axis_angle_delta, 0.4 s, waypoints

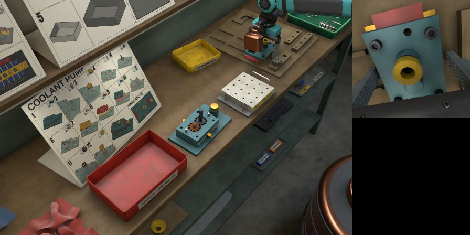R 689 -199 31, 0 0 -100, -97 25 0, 104. Camera 455 1112 961, 30 -63 -72, -90 -43 -1

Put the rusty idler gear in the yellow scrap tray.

position: 0.1 0.9 6.9
